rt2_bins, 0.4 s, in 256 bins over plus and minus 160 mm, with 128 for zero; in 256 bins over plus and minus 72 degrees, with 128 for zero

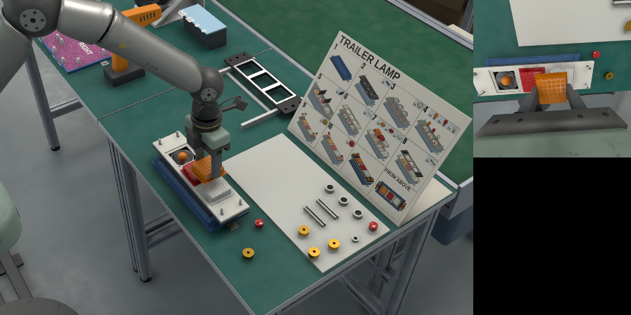R 544 -219 120, -4 -4 -100, 3 -100 4, 54. Base. Camera 39 -1030 1089, 42 58 -70, 81 -58 1

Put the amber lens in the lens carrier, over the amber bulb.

0 128 199 116 126 129 126 138 128 128 128
